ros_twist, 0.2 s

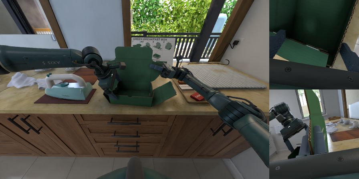R 606 -97 1081, -2 95 31, 100 1 2, 3. L 516 96 987, 36 -27 -89, -92 7 -40, 109. Base. Head 0 36. Camera 116 0 1268, 81 0 -59, 0 -100 0

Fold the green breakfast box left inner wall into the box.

right_twist: {linear: {x: 0.000, y: 0.000, z: 0.000}, angular: {x: 0.00, y: 0.00, z: 0.00}}
right_gripper: {position: 0.000}
left_twist: {linear: {x: -0.012, y: 0.011, z: 0.013}, angular: {x: 0.01, y: -0.33, z: 0.08}}
left_gripper: {position: 0.108}
cmd_vel: {linear: {x: 0.000, y: 0.000}, angular: {z: 0.00}}
head: {pan: 0.00, tilt: 0.00}
